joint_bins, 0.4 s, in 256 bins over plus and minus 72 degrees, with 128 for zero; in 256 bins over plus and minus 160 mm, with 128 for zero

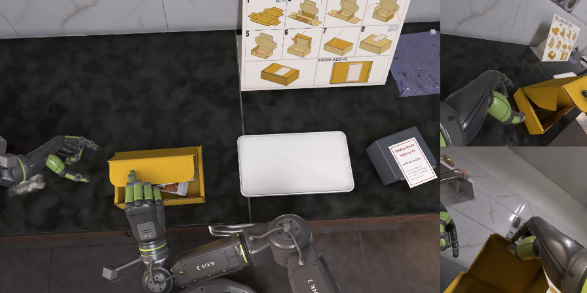R joints 60 -2 -102 94 -55 -99 95, 482 137 1027, 97 10 -21, 21 2 98, 0, tips 15 42 123, 16 56 125, 6 45 63, -10 43 56, -22 42 51. L joints 67 58 -74 71 134 -54 1, 554 259 954, -25 -78 -57, -97 20 15, 45, tips 15 -5 124, 15 -88 126, 6 -44 74, -10 -40 66, -22 -40 59. Torso joints 418. Base. Camera 253 -22 1842, 33 -4 -94, -11 -99 1

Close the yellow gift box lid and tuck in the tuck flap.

128 128 128 128 128 128 128 1 128 128 128 128 128 128 128 128 128 128 128 128 128 128 128 134 123 121 120 124 122 158 121 128 128 128 128 128 128 128 128 128 128 128 128 128 128 128 128 128 128 128
